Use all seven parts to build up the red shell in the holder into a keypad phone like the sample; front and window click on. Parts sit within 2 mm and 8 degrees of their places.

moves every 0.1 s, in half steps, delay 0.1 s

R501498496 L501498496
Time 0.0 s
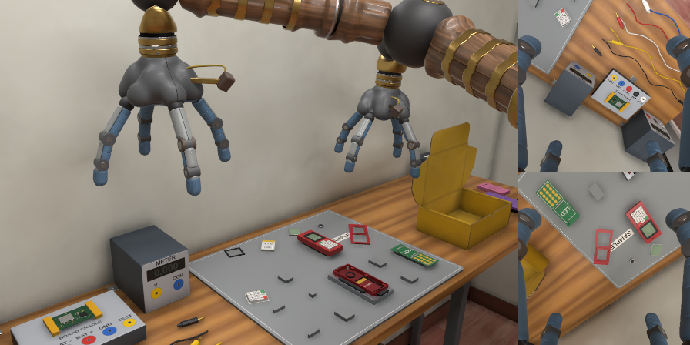C520 R573593531492600500430495571196t500390679i609500679m500609679r391500679e677542557 L461566439500600502553501415195t500610679i610500679m500390679r390500679e564512443

Ri503500499r497500499
Ri513500494r487500494
Ri523500489r477500489
Ri526500486r474500486
Ri522500486r478500486
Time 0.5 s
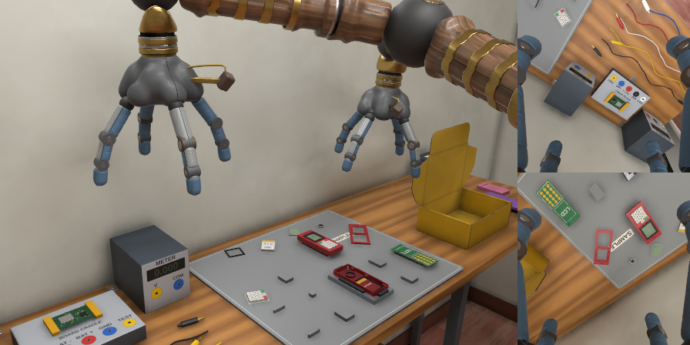C520 R573593531492600500430495571196t500390679i626500672m500609679r374500672e677542557 L461566439501600502553501415195t500610679i610500679m500390679r390500679e564512443

Ri516500488r484500488
hold
hold
hold
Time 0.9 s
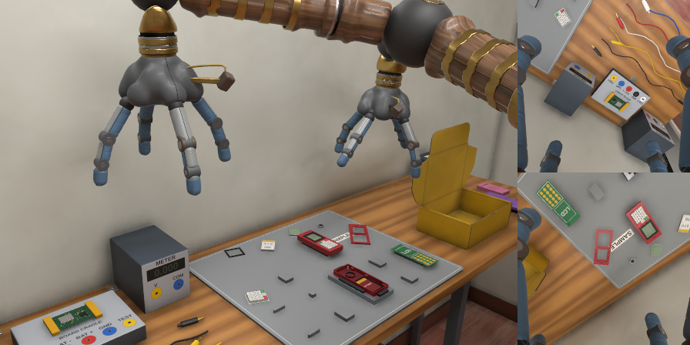C520 R573593531492600500430495571196t500390679i645500658m500609679r355500658e677542557 L461566439501600502553501415195t500610679i610500679m500390679r390500679e564512443

R501494498 L501496496
R501484498e496490501 L501486496e494490498
R501472496e496476501 L501472496e494476498
R501460496e496466501 L501460496e494468500
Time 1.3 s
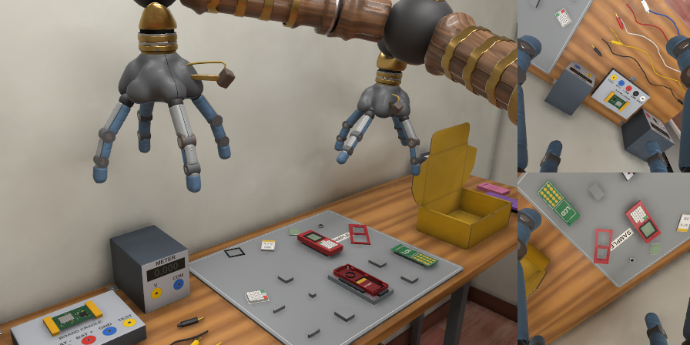C520 R572591532492600500430495571196t500390679i646500658m500609679r354500658e677541557 L461564439501600502553501415195t500610679i610500679m500390679r390500679e564510443

R501452496e494460500 L501452496e492462499
R501446496e494454500 L501448496e492456497
R499450496e494456500 L501450496e492458497
R499454496e496460501 L501456496e492462497
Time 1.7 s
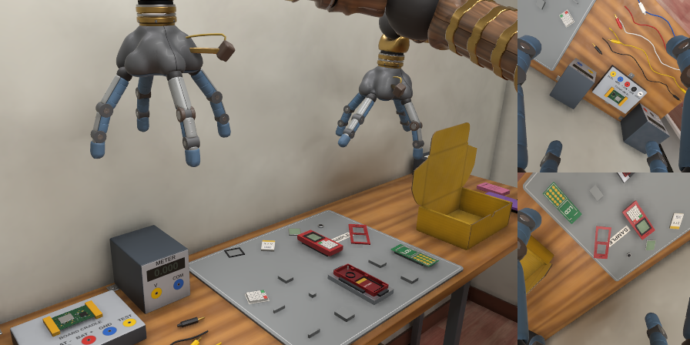C520 R573580531492600500430495571196t500390679i646500658m500609679r354500658e677531557 L461553439501600502553501415195t500610679i610500679m500390679r390500679e564501443

R501460498e496464501 L499462497e492466497
R501464498e496468501 L499464497e492468499
R501458496e496464501 L501458496e494464500
R501456496e496460501 L501456496e494462500
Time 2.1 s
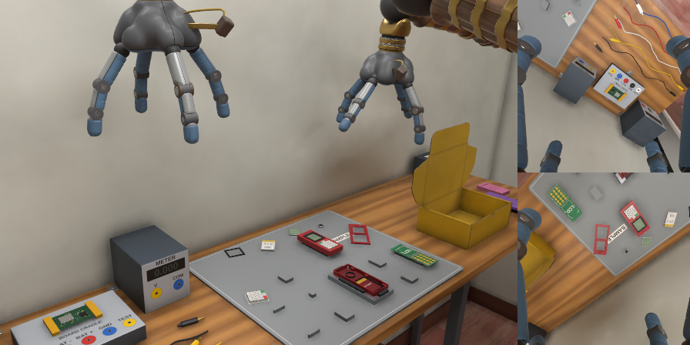C520 R572571531492600500430495571196t500390679i646500658m500609679r354500658e677522557 L461545439501600502553501415195t500610679i610500679m500390679r390500679e564492443

R501456496e496458501 L501456496e494460498
R501458496e496462501 L502460494e494464498
R501460496e496464501 L501460496e494466498
R501462498e496466501 L501462496e494468500
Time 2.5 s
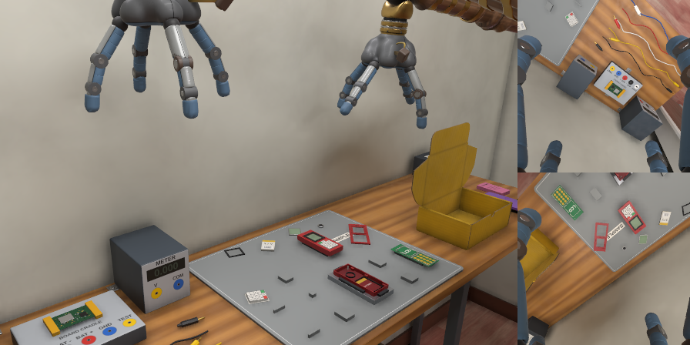C520 R573562531492600500430495571196t500390679i646500658m500609679r354500658e677513557 L461535439501600502553501415195t500610679i610500679m500390679r390500679e564483443

R501460498e496464501 L501460496e494464500
R501462496e496464501 L501464496e494464500
R502472494e496472501 L501474496e494472500
R499486496e496486501 L501488496
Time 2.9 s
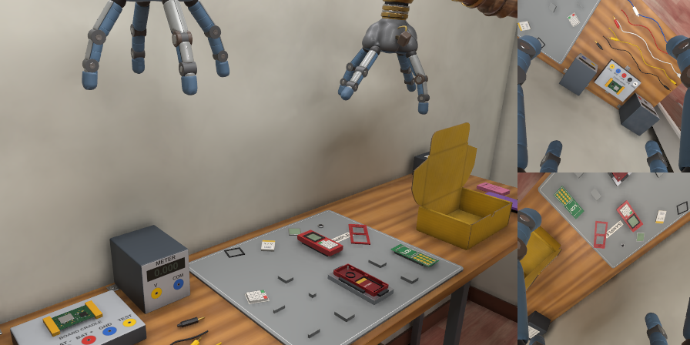C520 R573554532492600500430495571196t500390679i646500658m500609679r354500658e677504557 L461527439501600502553501415195t500610679i610500679m500390679r390500679e564474443

hold
hold
R501496496
hold
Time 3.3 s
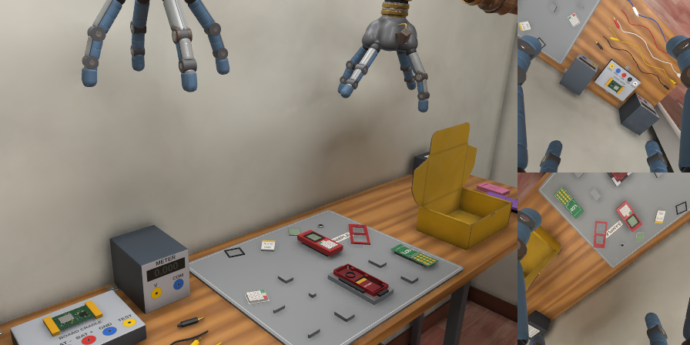C520 R572554532492600500430495571196t500390679i646500658m500609679r354500658e677502557 L461527439501600502553501415195t500610679i610500679m500390679r390500679e564472443

Rt500501500m500499500
R495496483501502503500t500507500m500494500 L500498487501500503500
R486498467501506503500t500512500m500488500 L498498476501498504500
R473500439500514506500t500511500m500489500 L494498457502494507500
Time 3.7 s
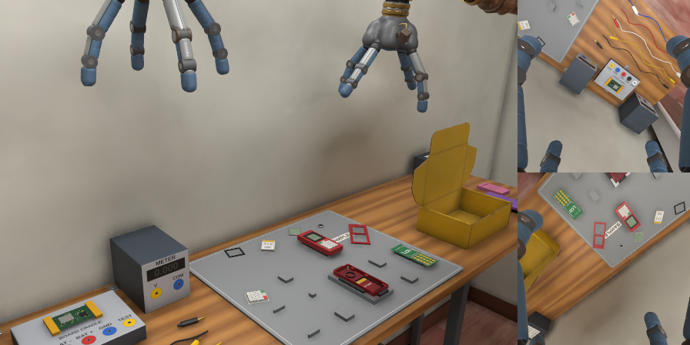C520 R572553530491600500431494572191t500395679i646500658m500605679r354500658e677502557 L461527438499600502553502415195t500610679i610500679m500390679r390500679e564472443

R458500411499522510500t500509500m500489500e446506502 L489498443504492512500e496504501
R451500389497528514500t500506500m500489500e434504500 L485500424506488519500e511502504
R447498381496534518500t500505500m500489500e425508496 L484498407508484526500e514506507
R448498379493538519500t500505500m500489500e417514494 L484498401511482529500e516506508
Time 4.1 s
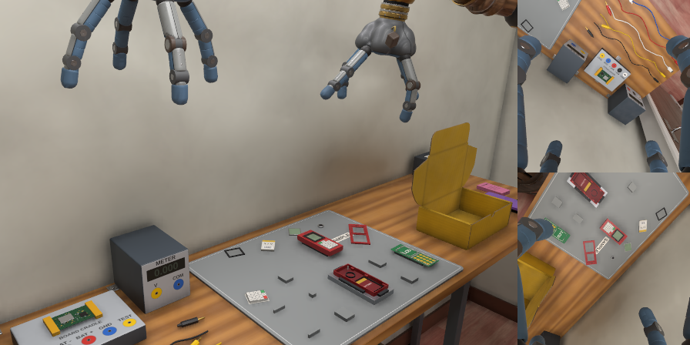C520 R562554510483599501446490584165t500407679i646500658m500591679r354500658e666503557 L457527425488599505559512420195t500610679i610500679m500390679r390500679e566472444

R448500379493540521500t500507500m500489500e410514489 L485498399512480532500e511506506
R446502379490540522500t500508500m500496500e404516485 L484500401512480532500e505508504
R446502379488538521500t500508500m500496500e397518478 L484502403511482529500e496506501
R446502383489534519500t500508500m500497500e392518470 L485500412510484525500e490488492
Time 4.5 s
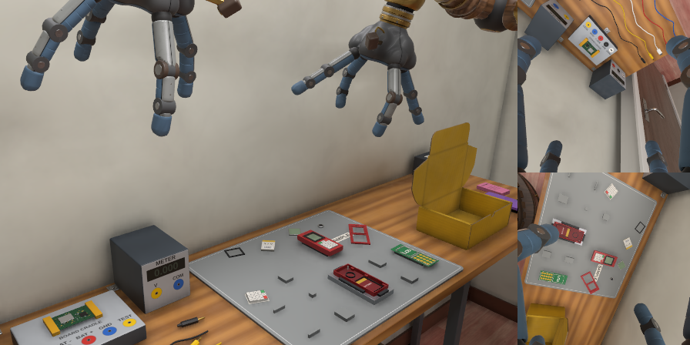C520 R549554484469595503476489597146t500415679i646500658m500581679r354500658e646504555 L453527404464593512564534431195t500610679i610500679m500390679r390500679e569472445

R458500411493524514500t500497500e416514472 L486500425508488518500e485480488
R480498455t500509500i498500502m500480499r502500502 L492500452505492510500
R498498489t500500499i500500499m500499500r500500499 L500498481
Rt500504500 L504496499499500502500
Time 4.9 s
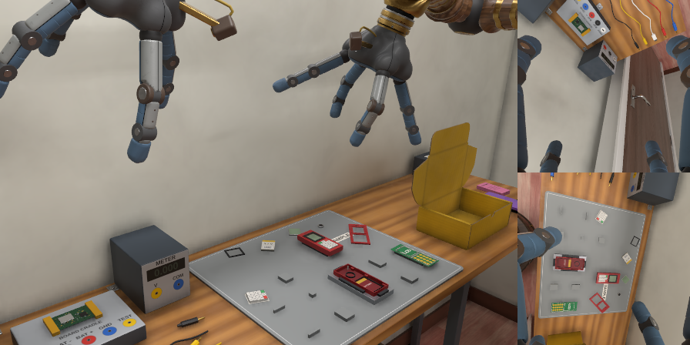C520 R541555469463593505492492599130t500421679i645500658m500570679r355500658e627506549 L449527390453587514565545438195t500610679i610500679m500390679r390500679e567469443

Rt500500499
R503498499499500502500t500502500i505500496r495500496
Rt500501500i505500496r495500496
L500500494
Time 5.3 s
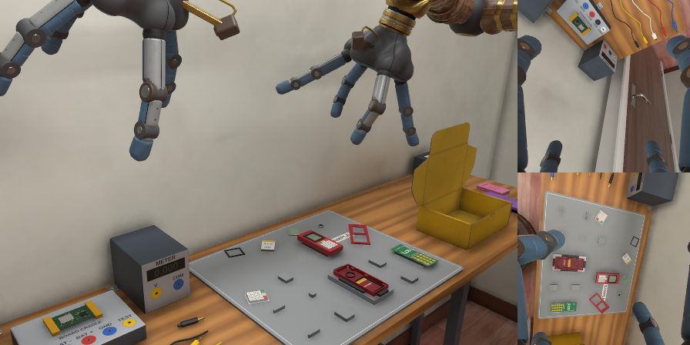C520 R542555470462592504491492599135t500423679i642500662m500577679r358500662e628506549 L450527391452587513564545438195t500610679i610500679m500390679r390500679e567469443

L499500491
L501500492
hold
hold
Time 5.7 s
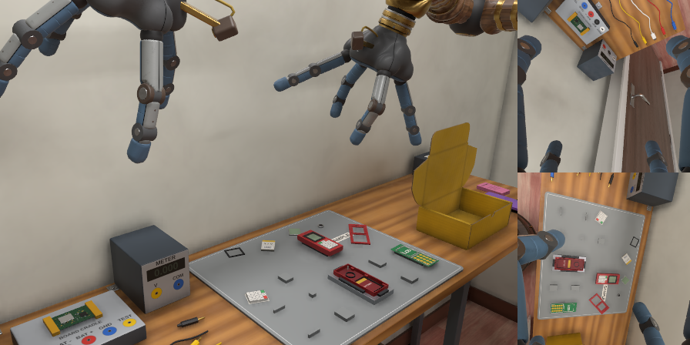C520 R542555469462592504491492599135t500422679i646500658m500577679r354500658e628507549 L450527390452587513564545438195t500610679i610500679m500390679r390500679e566469443

R497506501500498500500t500502500m500498500
R493514508502496501500t500507500m500493500
R488522515506494502500t500511500m500489500
R484532522509490505500t500512500m500489500
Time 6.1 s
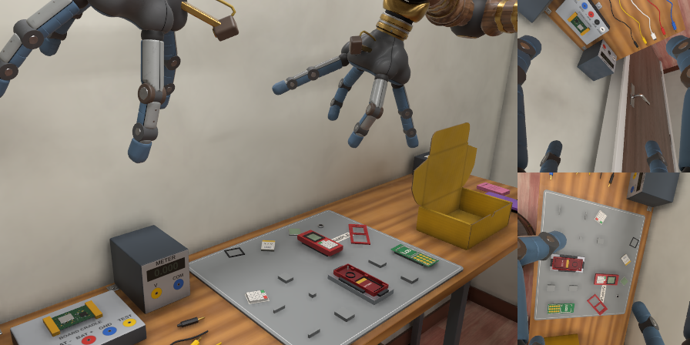C520 R540557471461592504489491599128t500427679i646500657m500574679r354500657e629508550 L450527390452587513564545438195t500610679i610500679m500390679r390500679e566469443

R479546529517486511500t500511500m500488500e519518507
R476556536522484514500t500512500m500488500e520514505
R473560541523480513500t500512500m500488500e523518506
R469562544521476506500t500512500m500487500e520518505
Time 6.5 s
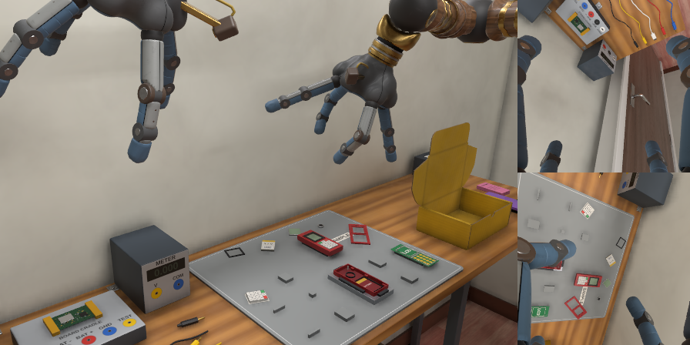C520 R535568479454588511479477595099t500441679i646500657m500560679r354500657e633511551 L450527390452587513564545438195t500610679i610500679m500390679r390500679e566469443

R469564544522474499500t500512500m500487500e511508504
R470566542520474497500t500512500m500487500e504504501
R468564542520472497500t500512500m500487500e500502500
R468564542520472497500t500512500m500487500e496502499
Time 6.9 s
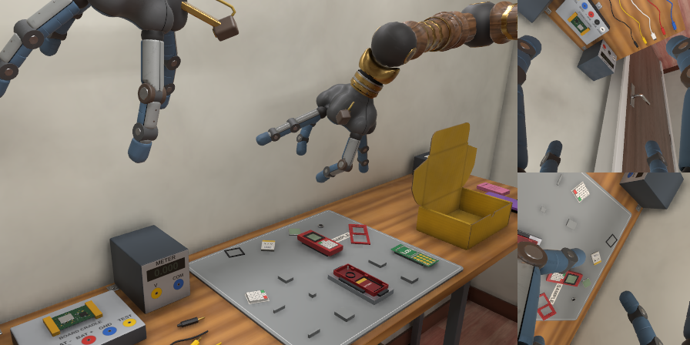C520 R528583489452586515461463584069t500457679i646500657m500545679r354500657e635513551 L450527390452587513564545438195t500610679i610500679m500390679r390500679e566469443

R470564542520472497500t500512500m500487500e492500497 L501498496
R473564541521470495500t500510496i498500501m500485494r502500502e489502496
R473564541521470495500t500502500i499500500m500497499r501500500e483500494
R471566540521470495500t500505498m500492497e479502493
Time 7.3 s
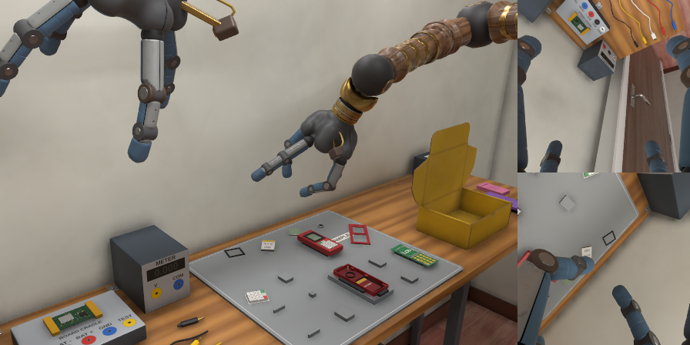C520 R521598499452586518442453567038t500471677i645500659m500528677r354500658e634513551 L450527390452587513564545438195t500610679i610500679m500390679r390500679e566469443

R471566540521472495500t500516493i496500504m500478489r503500502e477506492
R471566539521474495500t500499501i501500499m500501501r497500497e474508491
R472566537518474496500t500509496i498500502m500488494r497500497e472512488
R474568537515474493500t500490505i503500498m500514507r495500496e471508487
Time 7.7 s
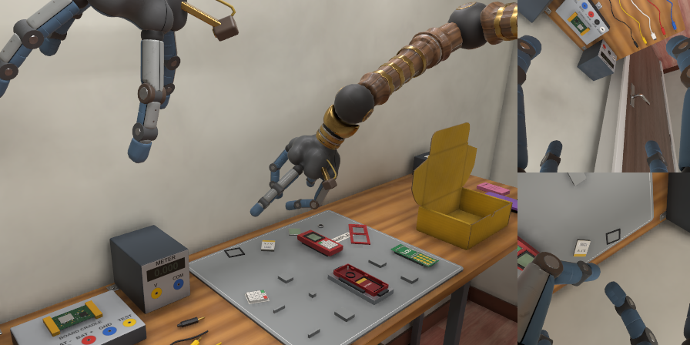C520 R514613509451585521427447544023t500477675i643500660m500519673r361500663e629514549 L450527390452587513564545438195t500610679i610500679m500390679r390500679e566469443

R475566536509476480500r495500496
R476560532499480466500t500492504
R477544524491484459500r496500496e434506466
R481530519486488457500e448544467
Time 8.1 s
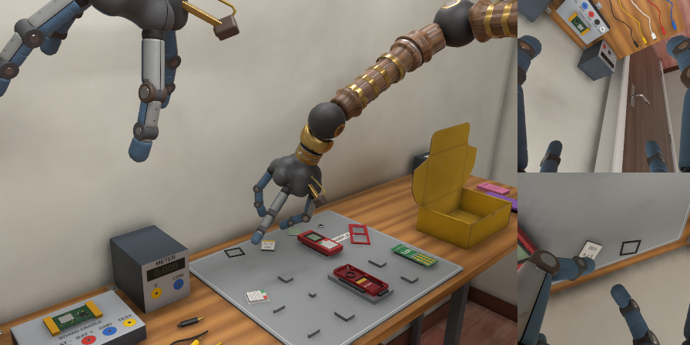C520 R509628517464592516412461529038t500471679i646500657m500529678r356500660e619512545 L450527390452587513564545438195t500610679i610500679m500390679r390500679e567469443

R486532514484490456500r498500498e447564458
R490536511483490458500r495500496e432558446
R492534506486490467500r495500496e437542445
R496528501494492481500r497500497e453532458
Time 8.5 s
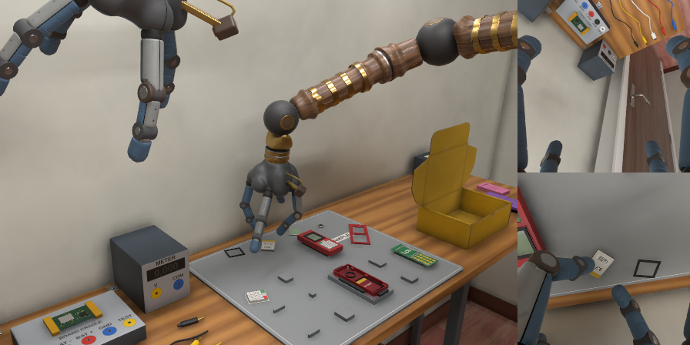C520 R507636520494600502403494524040t500470679i646500657m500529678r355500659e607522537 L450527390452587513564545438195t500610679i610500679m500390679r390500679e567469443

R500520500499496491500e473522473
R503516499r499500499
R501510498
hold
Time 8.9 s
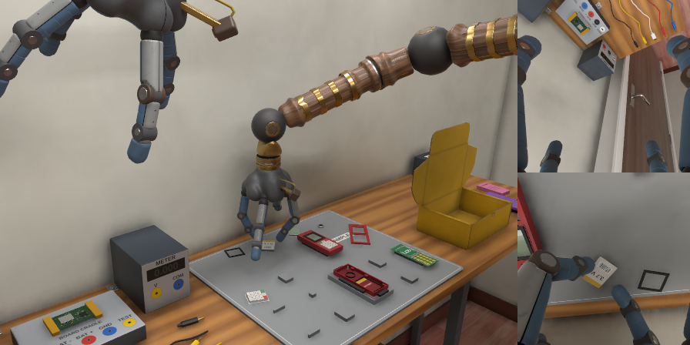C520 R507641521501600499402501521040t500470679i646500657m500529678r356500660e601527531 L450527390452587513564545438195t500610679i610500679m500390679r390500679e567469443

hold
hold
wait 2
R504496495
hold
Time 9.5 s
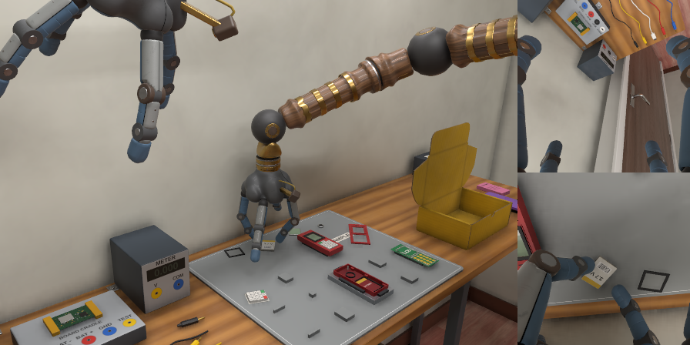C520 R506641521501600500402501521040t500470679i646500657m500529678r355500659e601527531 L450527390452587513564545438195t500610679i610500679m500390679r390500679e567469443

hold
R501496498
hold
hold
R500500500
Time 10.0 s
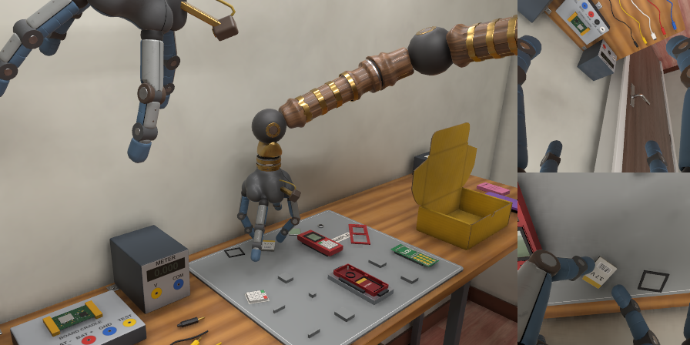C520 R506641520501600500402501521040t500470679i646500657m500529678r355500659e601527531 L450527390452587513564545438195t500610679i610500679m500390679r390500679e567469443

R499500504
R499502502
R500504500
R501506498
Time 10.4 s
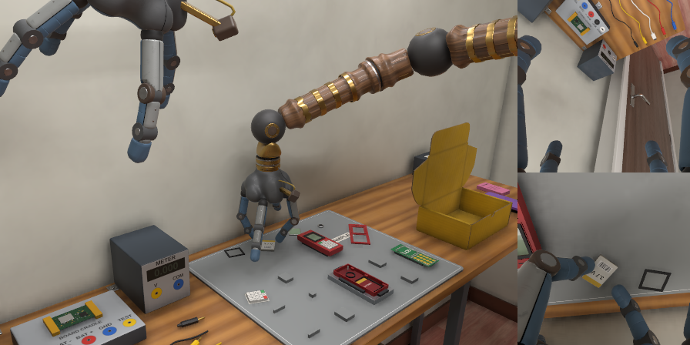C520 R506642521501600500402501521040t500470679i646500657m500529678r355500659e601528531 L450527390452587513564545438195t500610679i610500679m500390679r390500679e567469443

R501504496
R501506496
R501506498
R503506499
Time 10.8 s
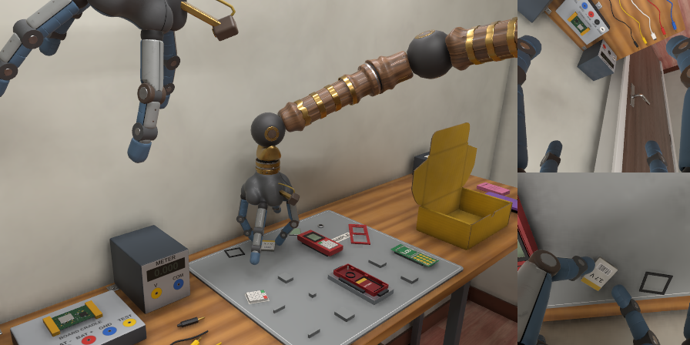C520 R506643521501600500402501521040t500470679i646500657m500529678r355500659e601529530 L450527390452587513564545438195t500610679i610500679m500390679r390500679e567469443

R503506499
R501508498
R501506496
R501506496
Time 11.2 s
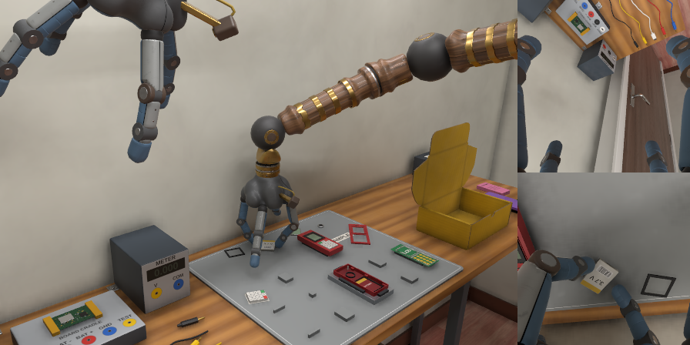C520 R506645521501600500402501521040t500470679i646500657m500529678r355500659e601530530 L450527390452587513564545438195t500610679i610500679m500390679r390500679e567469443

R501506498
R501506498
R501498498
hold
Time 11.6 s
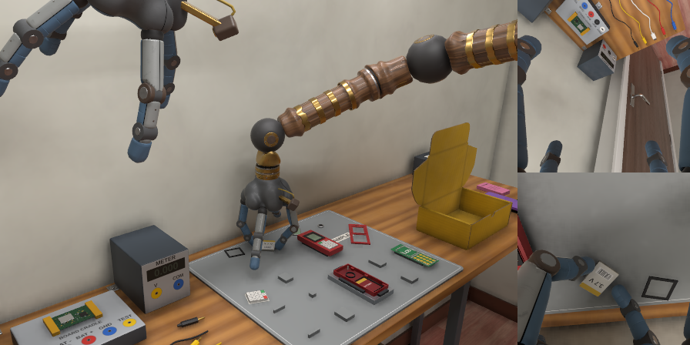C520 R506646521501600500402501521040t500470679i646500657m500529678r355500659e600531529 L450527390452587513564545438195t500610679i610500679m500390679r390500679e567469443

hold
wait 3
Rt500501500r499500499
R503494499t500506500m500495501
R503492499t500512500m500489501
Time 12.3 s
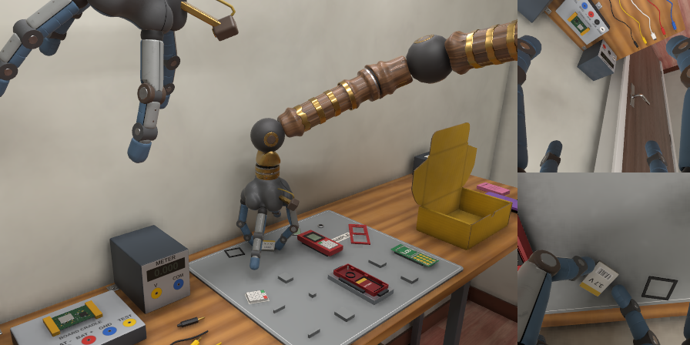C520 R506646521501600500402501521039t500471679i646500657m500529678r355500659e600531529 L450527390452587513564545438195t500610679i610500679m500390679r390500679e567469443

R501494498t500512500m500488500
Rm500490499
Rt500503498i498500502m500494497r499500499
Rt500505498i494500505m500492496r503500503
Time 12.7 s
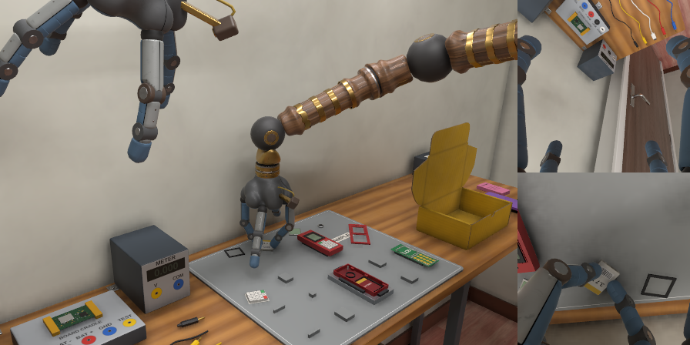C520 R506645522501600500402501521017t500483679i646500657m500519679r356500659e601531529 L450527390452587513564545438195t500610679i610500679m500390679r390500679e567469443

Ri493500506r505500504
Ri493500506r506500505
Ri492500506r505500504
Rr505500504
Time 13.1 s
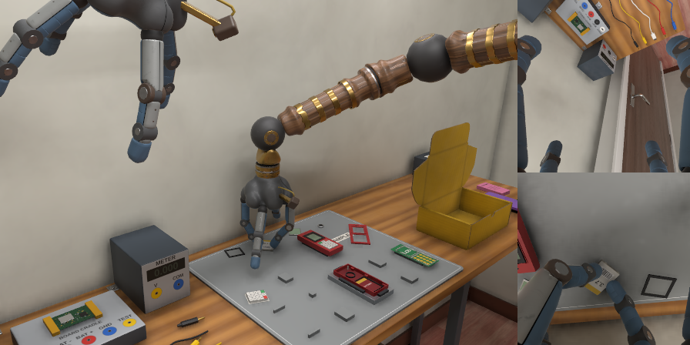C520 R506645521501600500402501521016t500483679i639500663m500519679r361500664e601531529 L450527390452587513564545438195t500610679i610500679m500390679r390500679e567469443

Ri497500502r503500502
Ri496500502
Ri496500503
Ri495500503r503500502
Ri495500503r504500503
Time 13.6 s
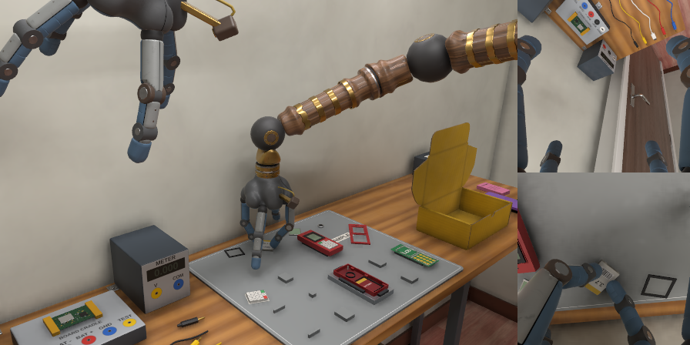C520 R506645521501600500402501521016t500483679i631500669m500519679r365500667e600531529 L450527390452587513564545438195t500610679i610500679m500390679r390500679e567469443

Ri498500501r504500503
Ri498500501
hold
R501498498r499500499
hold
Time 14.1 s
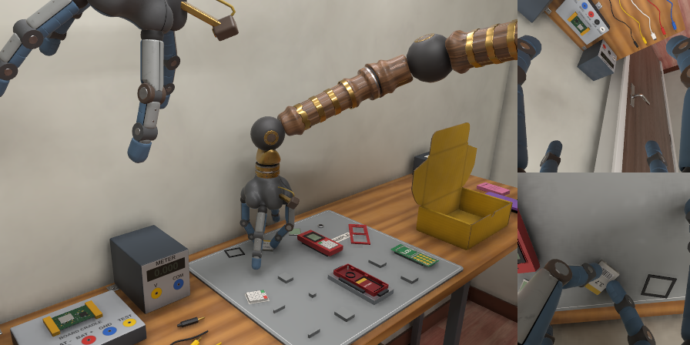C520 R506645521501600500402501521016t500483679i627500671m500519679r369500670e600531529 L450527390452587513564545438195t500610679i610500679m500390679r390500679e567469443

R501494496
R503478497500498500500r502500501
R503462497501496503500
R508458494509494516500
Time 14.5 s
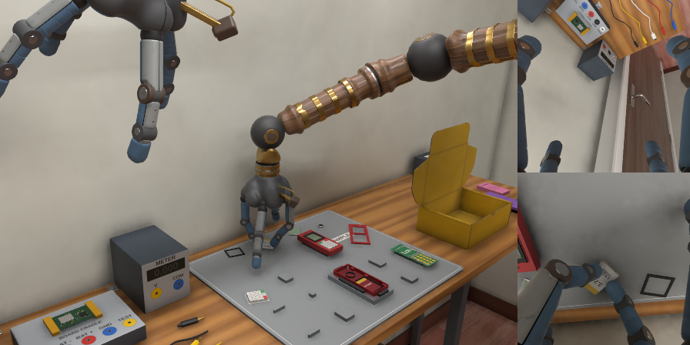C520 R506644521501600500402501520015t500483679i627500671m500518679r369500669e601530530 L450527390452587513564545438195t500610679i610500679m500390679r390500679e567469443

R512460490515492529500r503500502e552462546
R517460489517492536500e557460548
R518462485519492536500e554458540
R524464479519492536500e548468532
